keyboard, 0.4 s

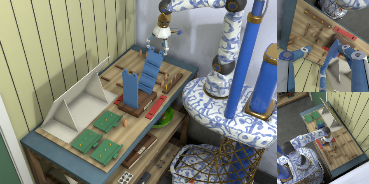R 113 997 1465, -9 99 7, -55 1 -84, 77, tips 0 -43 147, 42 24 147, -41 24 147. Base. Camera 1290, 0 67 75, 100 0 0

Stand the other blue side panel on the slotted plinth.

> a24 r8 s39 x15
